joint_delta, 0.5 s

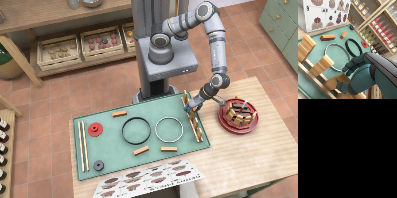R joints -73 51 -65 103 10 61 98, 451 58 107, 0 0 -100, 3 -100 0, 25, tips 13 20 104, 20 58 105, 5 58 105. Torso joints 585. Base. Camera 942 -228 1128, -51 8 -85, 24 97 -5

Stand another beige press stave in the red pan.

R504506506502505492503491t500506500i499497500m498496500 B500500500
